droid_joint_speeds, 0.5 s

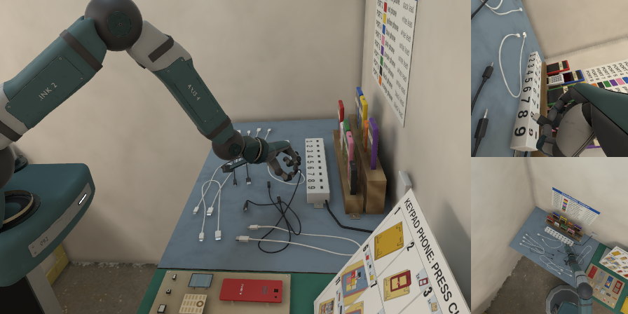R joints -37 51 103 -35 -37, 592 392 82, 58 -1 -81, 38 89 26, 3, tips 18 33 107, 19 59 108, 6 45 63. Torso joints 682. Base. Camera 619 -487 606, -19 87 -46, 98 15 -11

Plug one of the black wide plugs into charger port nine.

[0.00, 0.08, -0.05, -0.22, -0.67, 1.00, 0.000, 0.000, 0.000, 0.000, 0.000, 0.000, 0.000, 0.000, 0.000, 0.000, 0.000, 0.000, 0.000]
